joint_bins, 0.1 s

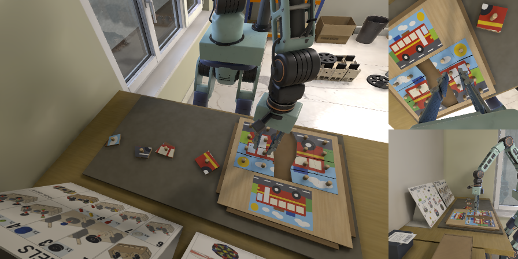R joints -24 37 3 105 -3 37 43, 465 225 73, 1 1 -100, -24 -97 -2, 31. Torso joints 368. Base. Camera 825 151 576, -57 -25 -78, -32 94 -7

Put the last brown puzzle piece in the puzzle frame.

132 125 126 130 130 129 130 57 128 128 128 128
